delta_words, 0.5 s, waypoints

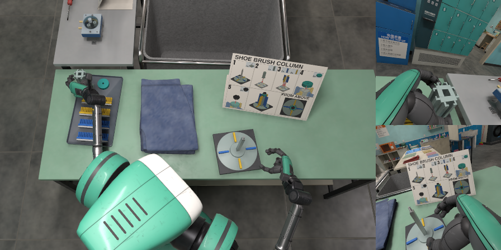R 326 1298 355, -64 67 39, 51 -1 86, 50, tips 15 14 124, 24 79 125, 6 80 125, -10 40 66, -22 39 60. L -492 1397 779, -4 57 82, 100 -1 5, 68, tips 15 -5 125, 24 -88 126, 6 -89 125, -10 -41 66, -21 -39 59. Base. Camera 1531, 1 93 36, 100 -1 0

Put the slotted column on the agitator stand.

R right 1 near 1 tipaway 0 close 1t500500500i500500500m500500500r499500500l500500500 L left 1 tipaway 1 close 25t500487500i500513500m500515500r500500500l500501501 B500500500
